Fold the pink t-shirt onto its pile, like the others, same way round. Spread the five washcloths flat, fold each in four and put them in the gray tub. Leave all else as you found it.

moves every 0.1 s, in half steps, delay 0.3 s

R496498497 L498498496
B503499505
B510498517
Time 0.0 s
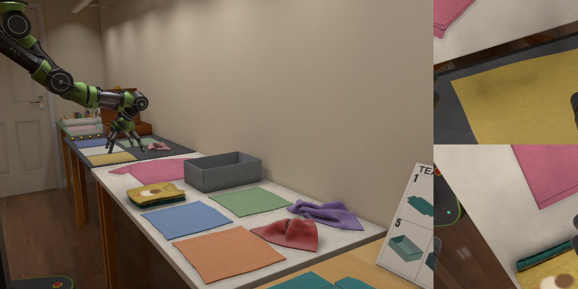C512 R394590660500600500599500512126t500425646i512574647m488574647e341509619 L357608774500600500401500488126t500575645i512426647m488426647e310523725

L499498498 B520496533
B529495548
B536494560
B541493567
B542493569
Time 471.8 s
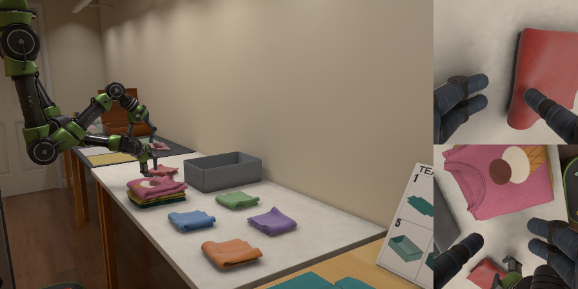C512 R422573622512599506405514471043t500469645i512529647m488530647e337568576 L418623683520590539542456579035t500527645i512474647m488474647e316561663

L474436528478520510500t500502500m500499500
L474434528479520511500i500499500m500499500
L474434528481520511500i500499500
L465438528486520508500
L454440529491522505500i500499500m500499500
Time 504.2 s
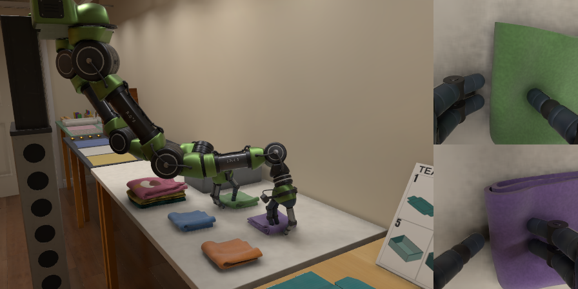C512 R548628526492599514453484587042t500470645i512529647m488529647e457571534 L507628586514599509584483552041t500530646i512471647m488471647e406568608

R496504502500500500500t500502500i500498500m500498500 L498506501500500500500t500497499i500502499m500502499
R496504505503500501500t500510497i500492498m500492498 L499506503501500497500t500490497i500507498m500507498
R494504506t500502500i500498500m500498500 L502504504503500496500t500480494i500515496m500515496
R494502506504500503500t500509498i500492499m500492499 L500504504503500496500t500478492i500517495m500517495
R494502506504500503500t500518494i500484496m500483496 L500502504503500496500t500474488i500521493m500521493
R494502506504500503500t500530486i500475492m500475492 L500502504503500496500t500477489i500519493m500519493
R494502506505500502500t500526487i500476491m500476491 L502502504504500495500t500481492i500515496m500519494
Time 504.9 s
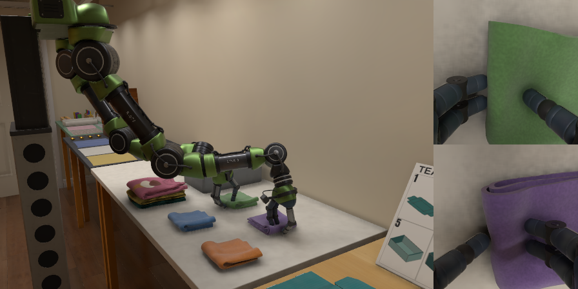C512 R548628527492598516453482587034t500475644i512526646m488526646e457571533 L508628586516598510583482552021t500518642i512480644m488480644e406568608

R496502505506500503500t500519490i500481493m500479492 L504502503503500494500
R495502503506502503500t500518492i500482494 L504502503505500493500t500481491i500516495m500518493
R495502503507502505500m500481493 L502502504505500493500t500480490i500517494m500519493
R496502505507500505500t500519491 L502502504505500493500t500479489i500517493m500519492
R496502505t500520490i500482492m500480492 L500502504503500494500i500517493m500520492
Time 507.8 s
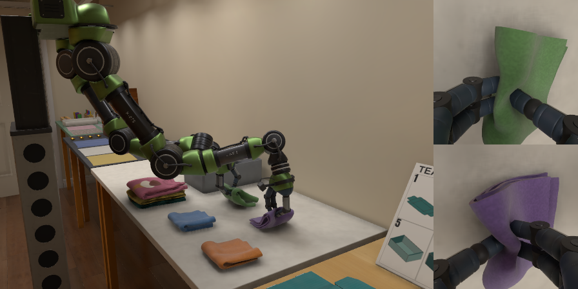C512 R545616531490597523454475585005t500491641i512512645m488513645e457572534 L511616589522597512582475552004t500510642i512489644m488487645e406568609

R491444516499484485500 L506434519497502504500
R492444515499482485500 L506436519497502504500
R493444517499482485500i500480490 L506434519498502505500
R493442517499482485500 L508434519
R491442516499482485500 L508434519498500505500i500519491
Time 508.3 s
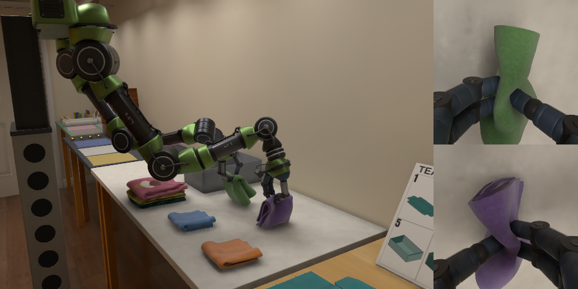C512 R544605534498598521445481581005t500491641i512512645m488513645e453574535 L513603592520598510583478551004t500510642i512489644m488488645e409567610

R491442516499482485500 L506436519
R491444516498482483500 L506434519497502504500
R492450518496478484500 L495442528498502505500
R491458521491474484500 L486452537498502505500
R491464525490470485500 L477458545499500507500
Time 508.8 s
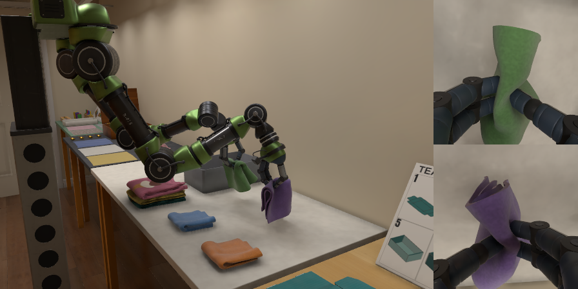C512 R543593537506598520433489573004t500491641i512512645m488512645e450575536 L515590596516598509584482551004t500510642i512489644m488487645e414563611

R491466525490470485500 L476460547499500507500
R491466525491470484500 L474460548499500507500
R490466524491470484500 L476460547499502507500
R490468524489468483500 L473462547499502507500
R491466525489468483500t500523487 L474460548499502507500t500477487
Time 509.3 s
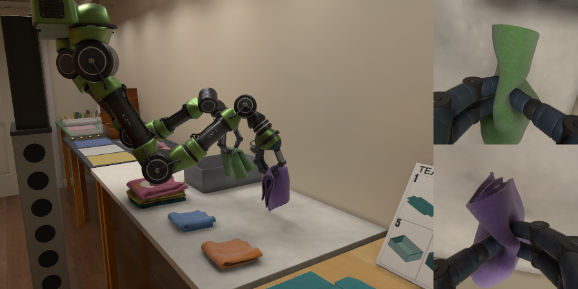C512 R542584542514598516419501559004t500491641i512511644m488512645e447577537 L512580604512599507585486551004t500510642i512489644m488487645e416563614

R491466525489470483500 L474462548499500507500
R490466528491470484500 L475462550499500510500
R485474540492470486500i500480491 L468474558499502510500
R480478556493470488500 L462486568499502510500
R477482570494472489500 L455498577499502510500m500522490
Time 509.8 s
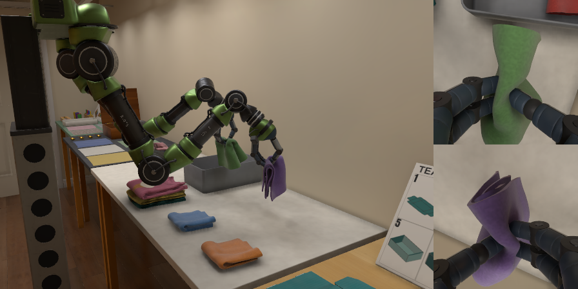C512 R541577547522597513409516539004t500491641i512511644m488512645e444578538 L507572614507600507586491550004t500510641i512489644m488487645e417563618

R475482575496472489500 L454500579499500510500
R475484575496472489500m500479490 L454502582499500510500
R476484572496472489500 L455500581498502508500t500477487
R476484572494472489500 L454502579499502510500
R476484572494472489500 L454502579499502510500m500522489
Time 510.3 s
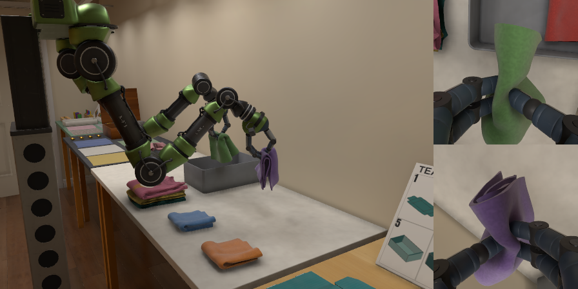C512 R537573560528595514405525518003t500491641i512511645m488512645e440580541 L499570629500600505587498550004t500510641i512489644m488487645e414566626

R475484575494472489500 L454502579499500510500
R477484570496474489500 L457502576498502508500i500520490
R482488551498480492500 L470500553498500508500
L483498527
L493498508501500502500
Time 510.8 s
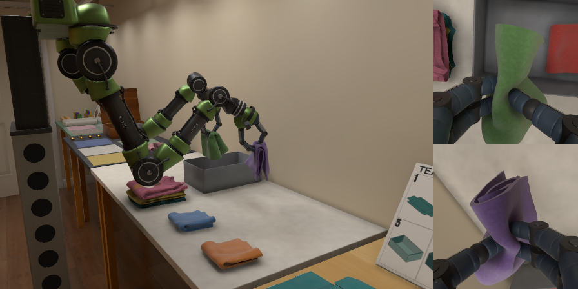C512 R533570576532593516406533497003t500491641i512511645m488512645e436581545 L490570646493600504587504549004t500509641i512489645m488487645e411569634

hold
hold
hold
hold
hold
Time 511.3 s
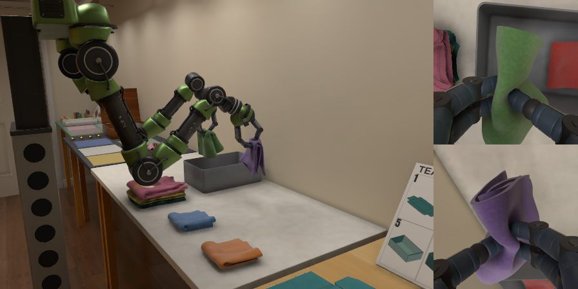C512 R531569580533593518407535491003t500491641i512511644m488512645e436581545 L487571651491599503587507549004t500509641i512489645m488487645e411569636

hold
hold
hold
hold
hold
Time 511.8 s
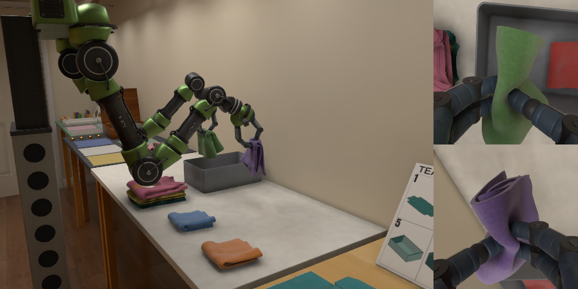C512 R531569580533593518407535491003t500491641i512511644m488512645e436581545 L487571651491599504587507549004t500509641i512489645m488487645e411569636

hold
hold
hold
L495520498496500505500
L492540498494500510500
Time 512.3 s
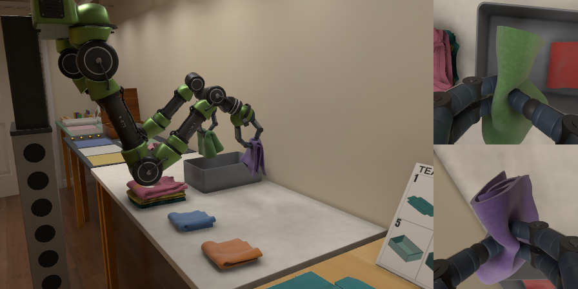C512 R531569580533593518407535491003t500491641i512511644m488512645e436581545 L487571651491599504587507549004t500509641i512489645m488487645e411569636

L489558497493500513500
L489562497493500513500
L492562498493500513500
L492560498492502514500
L489554497491502516500
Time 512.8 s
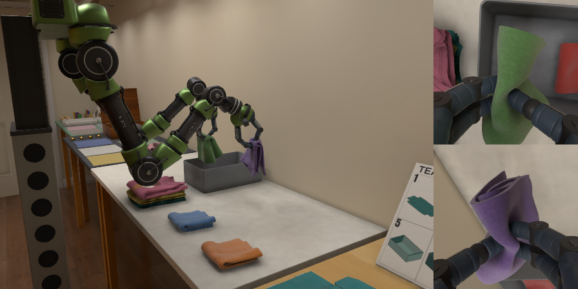C512 R531569580533593518407535491003t500491641i512511644m488512645e436581545 L486579651484599500586514549004t500509641i512489645m488487645e408570636

L488548495491500516500
L488544495490500519500
L488542495490500519500
L486542496489500522500
L485542494488500520500m500523489
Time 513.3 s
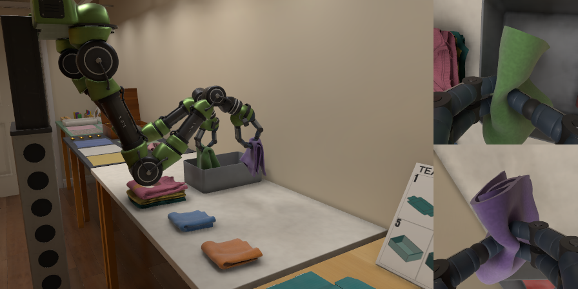C512 R531569580533593518407535491003t500491641i512511644m488512645e436581545 L484591650472596494584527547004t500509641i512488645m488487646e407571637

L487542493488500520500
L488542495490500519500
L492540498492500515500i500521490
L496538500495500512500
L498538501496500509500
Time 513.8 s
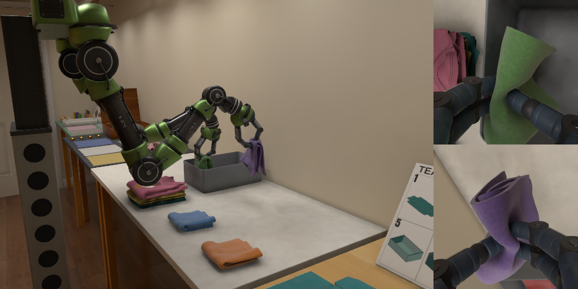C512 R531569580533593518407535491003t500491641i512511644m488512645e436581545 L481600648458590486578544544003t500508641i512488645m488487646e409569638

L502534504495500507500i500522489
L511526508
L523516513
L528510514
L529508516501500497500
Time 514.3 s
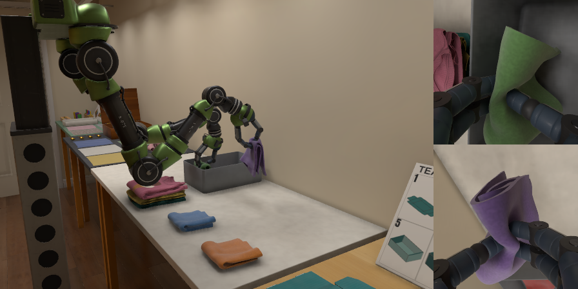C512 R531569580533593518407535491003t500491641i512511644m488512645e436581545 L481608649451585483575551542003t500508641i512488645m488486646e411568639

L529506516
L530506518
L532504517
L530506518
L530506518501500497500
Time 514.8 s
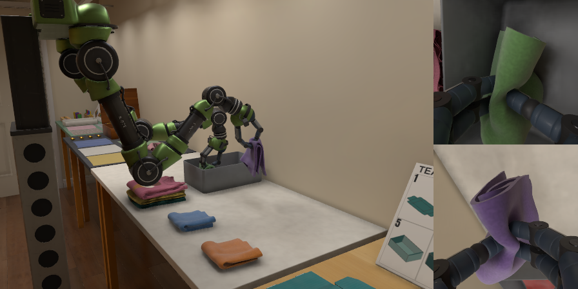C512 R531569580533593518407535491003t500491641i512511644m488512645e436581545 L488610652452586483575551542003t500508641i512488645m488486646e417563641

L529508516
L526510515503500496500
L526512513503500494500
L523514513504500491500
L522514511504500491500
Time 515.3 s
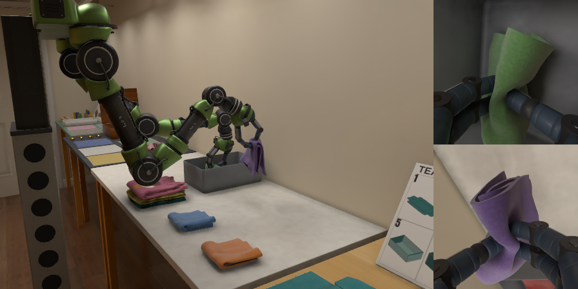C512 R531569580533593518407535491003t500491641i512511644m488512645e436581545 L495612656452586483575550543003t500508641i512488645m488486646e423557643

L520514512504500491500
L520516512504500491500
L520516512504500491500
L519516510504500491500
L510516506
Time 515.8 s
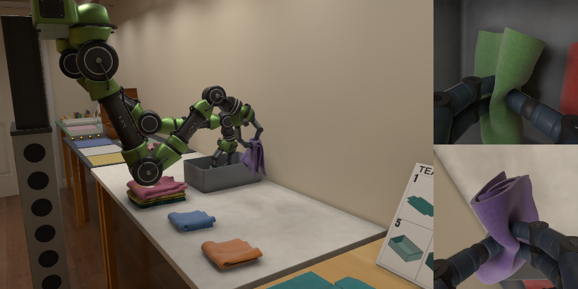C512 R531569580533593518407535491003t500491641i512511644m488512645e436581545 L501616658457589486578544544003t500508641i512488645m488486646e425555644

L498516501
L492516498
L488516495
L488514495
L485514494
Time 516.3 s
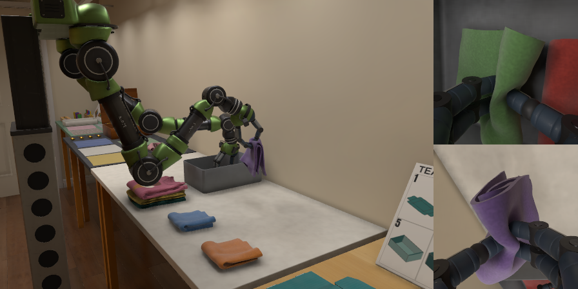C512 R531569580533593518407535491003t500491641i512511644m488512645e436581545 L503620660461591487580540545003t500508641i512488645m488486646e425555644

L489510497
hold
L497500499
hold
hold
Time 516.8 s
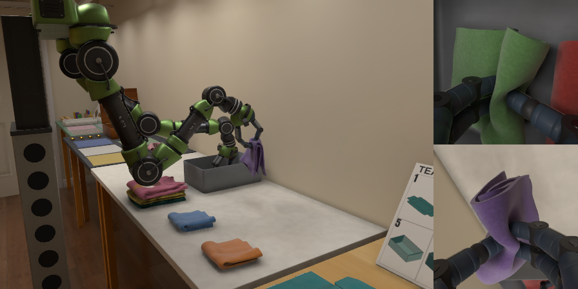C512 R531569580533593518407535491003t500491641i512511644m488512645e436581545 L501623659461591488580540545003t500508641i512488645m488487646e424557643

L498502501t500480490i500520491m500522490
L498504501t500492497i500510496m500512495
L499502503t500505503i500499500m500500499
L498500501502500499500t500512504i500493501m500494500
L500498500t500514504i500491501m500493500
L500496500501500497500t500512503
L500496500501500497500t500512501i500494500m500494500
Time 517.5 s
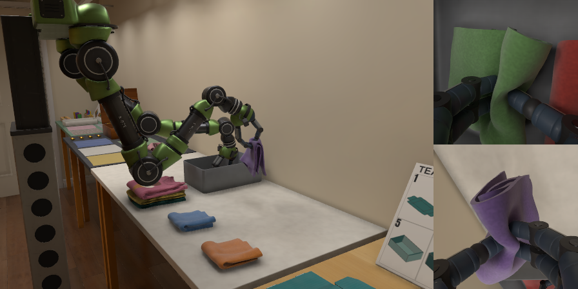C512 R531569580533593518407535491003t500491641i512511644m488512645e436581545 L502623659461591488580540545012t500513644i512485646m488483646e424556643

L499496503501500497500t500505500m500496500
L499496503503500496500t500503499i500496499m500496500
L501494502i500497500m500497500
L507494505503500494500
L514492508504500491500i500498500
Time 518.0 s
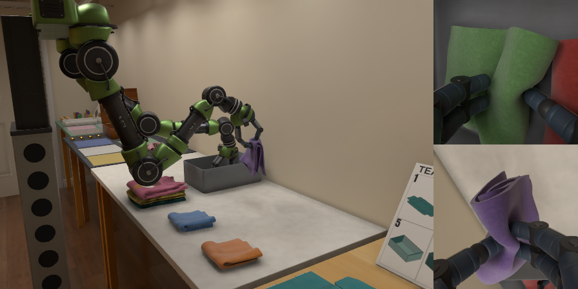C512 R531569580533593518407535491003t500491641i512511644m488512645e436581545 L502623659463592489580538545034t500527646i512476646m488476646e423557643

L517490511505500488500
L520490512505500488500i500499500
L520488512505500488500
L523488513507500487500m500499500
L523488513507500487500
